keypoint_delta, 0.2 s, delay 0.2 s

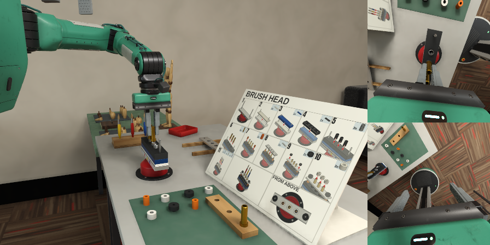R -162 -73 446, 0 100 0, -4 0 -100, 110. L -99 242 883, 2 100 -4, -94 0 -35, 13. Base. Camera 381, 0 24 97, 100 1 0

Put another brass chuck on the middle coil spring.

R500500500 L502503494508500513484500504 B500500500
